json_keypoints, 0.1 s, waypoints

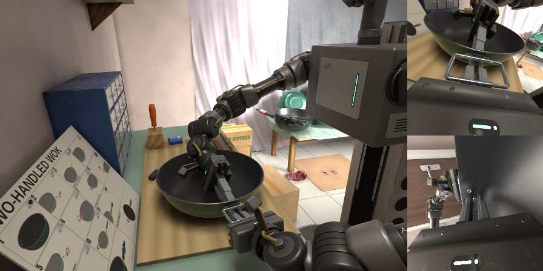R 559 202 77, -17 93 -32, 23 -28 -93, 12. L 552 240 65, 17 -96 -24, -98 -18 0, 7. Base. Camera 701 727 475, -15 -92 -36, -98 18 -5
{"right": {"points": [579.1, 90.0, 114.9, 555.0, 206.3, 91.6, 562.6, 197.4, 61.5]}, "left": {"points": [531.3, 354.7, 93.9, 538.7, 237.7, 65.1, 565.1, 242.5, 65.1]}, "base": [0.0, 0.0, 0.000]}

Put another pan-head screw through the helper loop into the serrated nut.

{"right": {"points": [579.5, 90.3, 113.5, 545.8, 203.3, 86.3, 571.3, 201.6, 66.6]}, "left": {"points": [531.1, 354.6, 93.8, 541.8, 238.3, 64.2, 561.6, 241.9, 64.2]}}
